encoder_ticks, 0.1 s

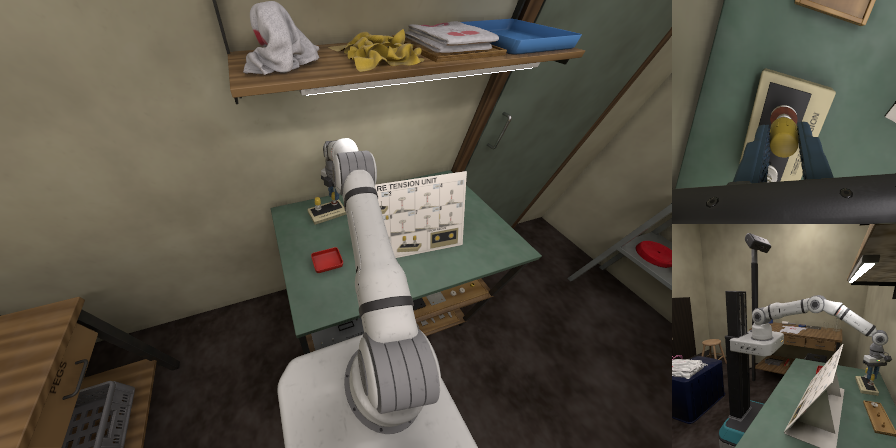R joints 9 69 50 0 61 53, 780 -117 91, 0 0 -100, -88 -47 0, 24. Torso joints 579. Base. Head -18 48. Camera -2 126 809, 64 -21 -74, -31 -95 0
2153,2831,2616,2045,2744,2652,24,579,0,0,2048,1845,2593

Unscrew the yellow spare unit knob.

2153,2832,2612,2046,2745,2333,0,579,0,0,2048,1845,2593
